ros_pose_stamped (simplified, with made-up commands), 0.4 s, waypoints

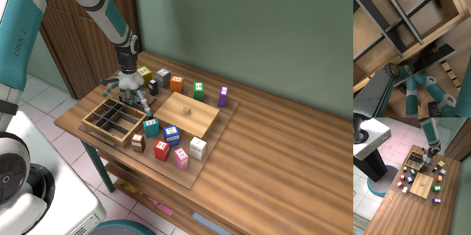R 504 281 47, -11 -3 -99, 97 21 -11, 1, tips 0 -7 146, 112 -36 129, 6 7 144, -6 7 144, -112 -36 129. Base. Camera 149 -304 685, 48 46 -75, 68 -73 -1
pose: {position: {x: 0.5037, y: 0.2810, z: 0.0465}, orientation: {x: -0.626, y: -0.778, z: 0.045, w: 0.036}}
gripper: {position: 0.0006}
thumb: {thumb_x: 0.0000, thumb_y: -0.0066, thumb_z: 0.1460}
index: {index_x: 0.1118, index_y: -0.0362, index_z: 0.1293}
middle: {middle_x: 0.0060, middle_y: 0.0070, middle_z: 0.1438}
ring: {ring_x: -0.0059, ring_y: 0.0070, ring_z: 0.1438}
little: {little_x: -0.1118, little_y: -0.0362, little_z: 0.1293}
base: {forward: 0.0000, left: 0.0000, turn_left: 0.000}

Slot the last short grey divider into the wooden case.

pose: {position: {x: 0.5029, y: 0.2799, z: 0.0731}, orientation: {x: -0.622, y: -0.781, z: 0.047, w: 0.034}}
gripper: {position: 0.0000}
thumb: {thumb_x: 0.0000, thumb_y: 0.0115, thumb_z: 0.1341}
index: {index_x: 0.1115, index_y: -0.0360, index_z: 0.1296}
middle: {middle_x: -0.0014, middle_y: -0.0017, middle_z: 0.1367}
ring: {ring_x: 0.0015, ring_y: -0.0019, ring_z: 0.1365}
little: {little_x: -0.1115, little_y: -0.0360, little_z: 0.1296}
